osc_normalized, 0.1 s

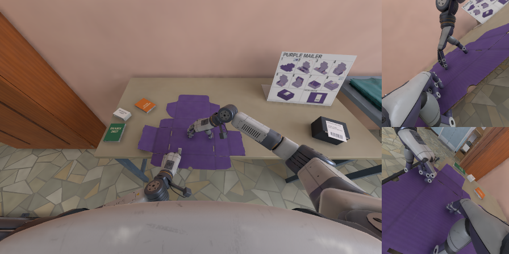R 491 -50 796, 2 3 -100, 9 100 3, 96, tips 15 -10 123, 21 106 124, 4 103 126, -13 107 122, -28 104 102. L 361 63 774, 41 -9 -91, -89 20 -42, 30, tips 16 -16 107, 16 -78 107, 6 -44 74, -10 -40 66, -21 -39 60. Base. Head 0 54. Camera 121 0 1402, 58 0 -81, 0 -100 0

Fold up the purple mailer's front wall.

[0.000, 0.000, 0.000, 0.000, 0.000, 0.000, -0.77, 0.000, 0.000, 0.000, 0.000, 0.000, 0.000, 0.000, 0.000, 0.000, 0.000, 0.000, 0.000, 0.000, 0.000, 0.000, 0.006, -0.001, 0.016, 0.005, 0.037, 0.001, 0.38, 0.000, 0.000, 0.000, 0.000, 0.000, 0.000, 0.000, 0.000, 0.000, 0.000, 0.000, 0.000, 0.000, 0.000, 0.000, 0.000, 0.000, 0.000, 0.000, 0.000]
